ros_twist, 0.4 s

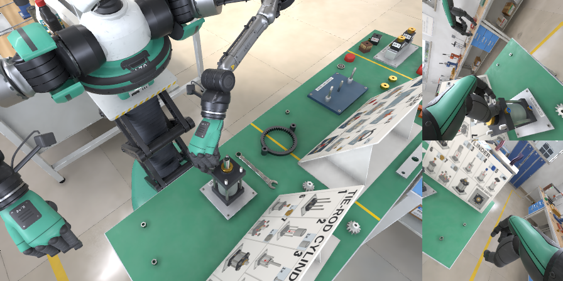R 417 -365 211, -2 0 -100, 100 8 -2, 21, tips 15 22 124, 15 72 125, 6 43 74, -10 40 67, -22 39 60. L 461 -24 152, 37 5 -93, -12 99 1, 6, tips 16 -33 124, 16 -62 125, 7 -45 63, -10 -43 56, -22 -42 51. Base. Camera 756 -223 733, -50 34 -80, 65 76 -8

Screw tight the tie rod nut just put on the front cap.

right_twist: {linear: {x: 0.000, y: 0.000, z: 0.000}, angular: {x: 0.00, y: 0.00, z: 0.00}}
right_gripper: {position: 0.021}
right_thumb: {thumb_x: 0.000, thumb_y: 0.000, thumb_z: 0.000}
right_index: {index_x: 0.000, index_y: 0.000, index_z: 0.000}
right_middle: {middle_x: 0.000, middle_y: 0.000, middle_z: 0.000}
right_ring: {ring_x: 0.000, ring_y: 0.000, ring_z: 0.000}
right_little: {little_x: 0.000, little_y: 0.000, little_z: 0.000}
left_twist: {linear: {x: 0.002, y: -0.005, z: 0.001}, angular: {x: -0.01, y: -0.02, z: 1.73}}
left_gripper: {position: 0.007}
left_thumb: {thumb_x: 0.000, thumb_y: 0.000, thumb_z: 0.000}
left_index: {index_x: 0.000, index_y: -0.002, index_z: -0.001}
left_middle: {middle_x: 0.000, middle_y: 0.000, middle_z: 0.000}
left_ring: {ring_x: 0.000, ring_y: 0.000, ring_z: 0.000}
left_little: {little_x: 0.000, little_y: 0.000, little_z: 0.000}
cmd_vel: {linear: {x: 0.000, y: 0.000}, angular: {z: 0.000}}
